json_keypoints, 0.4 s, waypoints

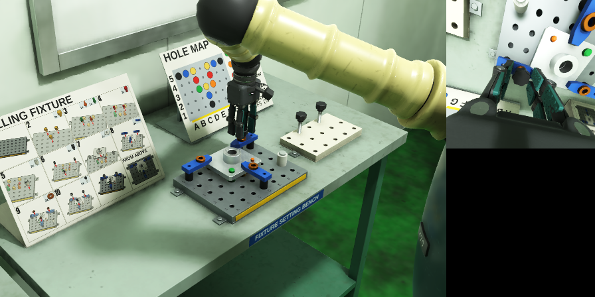R 541 -642 107, 1 0 -100, 62 79 0, 38. Camera 488 776 913, 6 -85 -53, -100 -9 3
{"arm": {"points": [539.8, -641.7, 227.0, 522.8, -664.7, 106.9, 558.4, -619.5, 107.0]}}

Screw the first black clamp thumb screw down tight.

{"arm": {"points": [539.8, -641.5, 226.9, 545.2, -670.2, 107.1, 535.1, -613.6, 106.8]}}
